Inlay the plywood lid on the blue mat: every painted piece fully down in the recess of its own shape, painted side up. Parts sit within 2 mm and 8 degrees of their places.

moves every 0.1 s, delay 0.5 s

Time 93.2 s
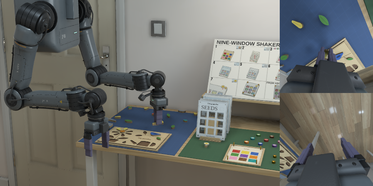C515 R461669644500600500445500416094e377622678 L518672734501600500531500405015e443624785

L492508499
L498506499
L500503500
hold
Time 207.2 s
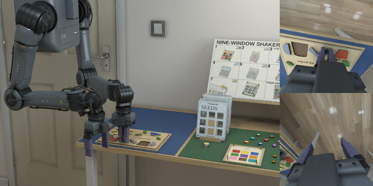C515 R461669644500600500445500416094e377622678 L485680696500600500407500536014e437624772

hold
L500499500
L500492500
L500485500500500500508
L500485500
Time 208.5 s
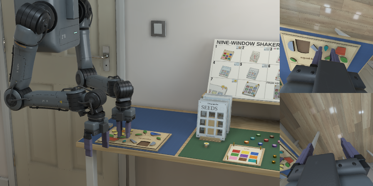C515 R461669644500600500445500416094e377622678 L485674696500600500407500536029e437624772

B494507481
B490513465
B487516457
B488514461
B493509476
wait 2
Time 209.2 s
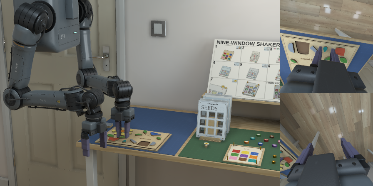C515 R457669644500600500442500419094e375622680 L483673695500600500408500540029e437624773

hold
hold
hold
hold
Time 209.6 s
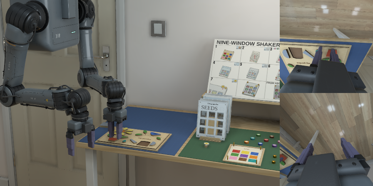C515 R444669646500600500434500425094e367622690 L476674694500600500412500548029e438624776

hold
B500496500
B500484500
B500470500
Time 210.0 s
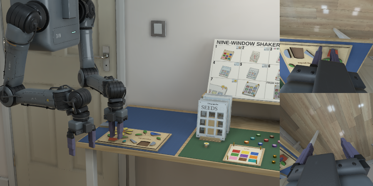C515 R445669646500600500435500424094e367622690 L477674694500600500412500548029e438624775

B500465500
B500471500
B500487500
hold
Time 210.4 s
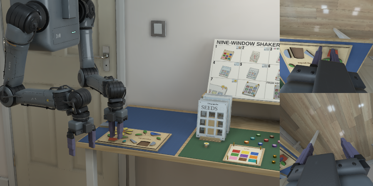C515 R445669645500600501435500424094e367622690 L477674693500600500412500548029e438624775

hold
hold
hold
hold
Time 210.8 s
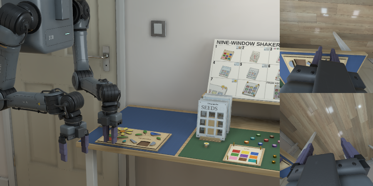C515 R440669631500600500435500424094e362622677 L471673679500600500412500548029e434624763

hold
hold
hold
L499500505500500500540
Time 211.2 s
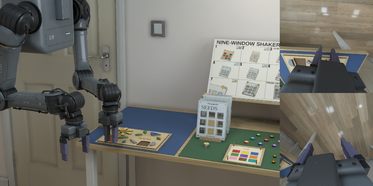C515 R440669632500600500435500424094e362622677 L472674681500600500412500548029e433624763

L498500513500499500500
L497500525500498500500
L496500535500498500500
L494500547500497500500
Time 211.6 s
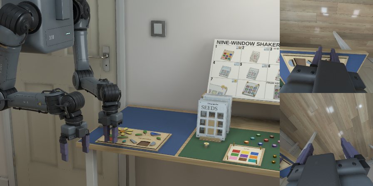C515 R441669633500600500435500424094e362622677 L472674681500600500412500548029e433624763

L493500556500497500500
L493500560500497500500
L493501560501496500500
L492501560501496500500
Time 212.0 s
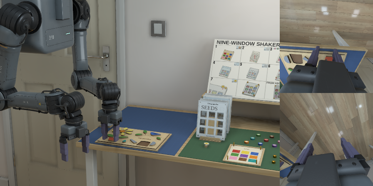C515 R441669633500600500435500424094e362622677 L470673691500600500411500546061e429625771

L492500561500496500500
L492500560500496500500
L493501557501496500500
L494502549501497500500
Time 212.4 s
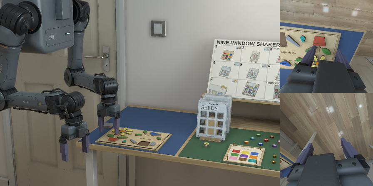C515 R441669633500600500435500424094e362622677 L467673713500600499409500542069e419625786

L495502540500498500500
L497502527500498500500
L498503516
L500504507
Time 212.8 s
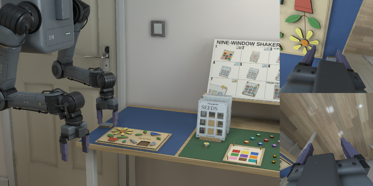C515 R440669633500600500435500424094e362622677 L464673740500600499407500536069e401618802

L501504502
L501503500
hold
hold
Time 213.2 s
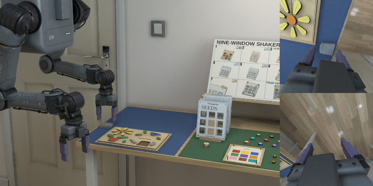C515 R440669633500600500435500424094e362622677 L462674755500600499406500533069e386611803

hold
L500506500
L499511500
L499512500
